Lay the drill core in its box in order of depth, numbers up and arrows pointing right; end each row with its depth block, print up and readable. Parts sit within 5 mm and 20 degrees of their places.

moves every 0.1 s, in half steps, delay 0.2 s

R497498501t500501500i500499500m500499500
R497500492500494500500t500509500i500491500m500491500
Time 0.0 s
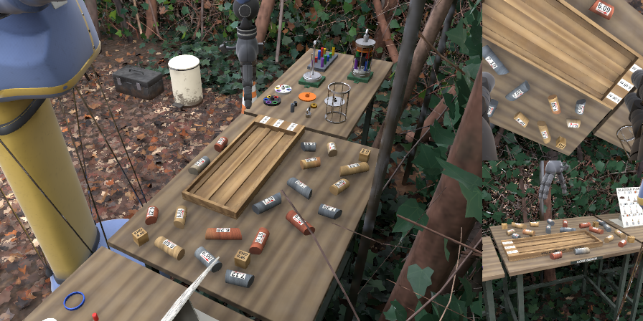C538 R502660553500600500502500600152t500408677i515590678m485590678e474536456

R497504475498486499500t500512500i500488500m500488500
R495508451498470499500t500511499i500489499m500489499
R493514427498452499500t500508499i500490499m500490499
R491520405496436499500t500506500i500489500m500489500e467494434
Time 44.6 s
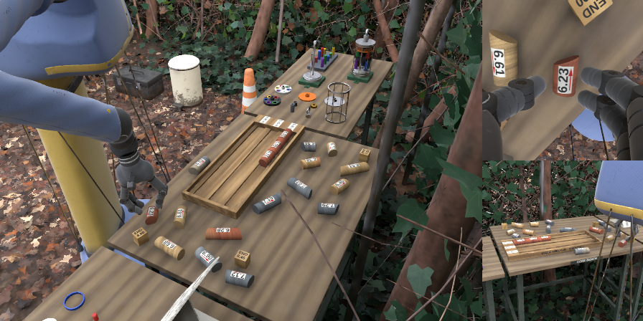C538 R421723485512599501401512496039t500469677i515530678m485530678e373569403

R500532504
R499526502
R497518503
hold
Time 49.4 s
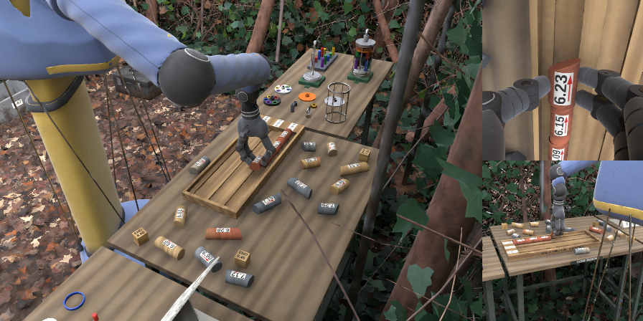C538 R508723539511599494413512548028t500475676i515525678m485525678e469596449

R503522510500502500500
R505516510
R502510507
R499504504
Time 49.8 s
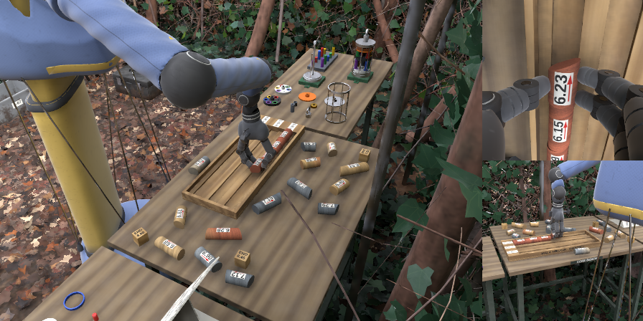C538 R509727540510599494414512549028t500475676i515525678m485525678e469599450

hold
hold
R499496502
Re502494501
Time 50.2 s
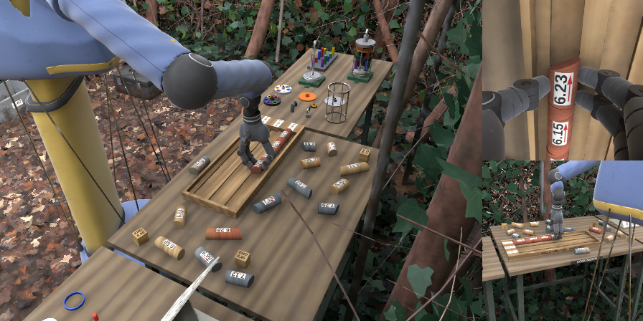C538 R509729541510599494414512549028t500475676i515525678m485525678e470600451

Rt500524490i500480493m500480492
hold
Rt500518493i500485495m500485495
R497498503t500506498i500495499m500495499
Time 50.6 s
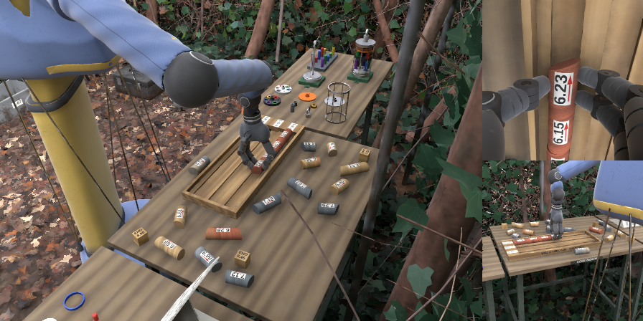C538 R510729541510599494414512549028t500475676i515525678m485525678e470599452

R495498502t500499500i500501500m500501500
R495496502t500498500i500502500m500502500
R497492503t500498500i500503500m500503500
R497476503t500498500i500503500m500503500
R497458497t500498500
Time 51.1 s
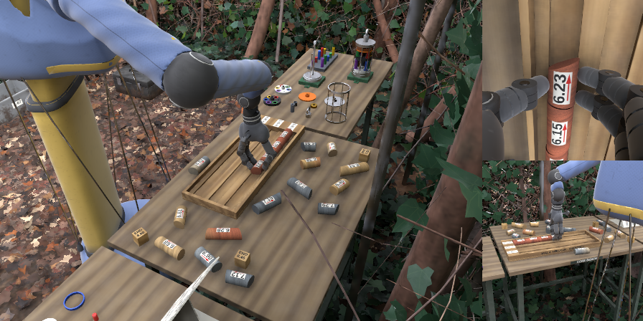C538 R509729541510599494414512549032t500472676i515526678m485527678e470600452

R488442474500504500500t500498500
R477434448500508500500t500498500i500501500m500501500
R465446418500520500500
R459462395498534499500e423462420
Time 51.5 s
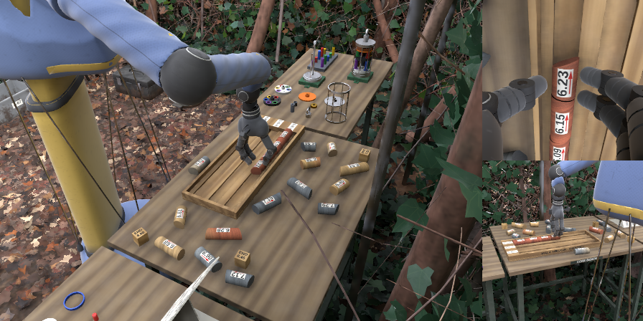C538 R508721539511599494414512550037t500470676i515529678m485529678e468595448

R455480387500544500500
R454488384499550502500
R453494382499554502500
R454498384500552500500e405476441
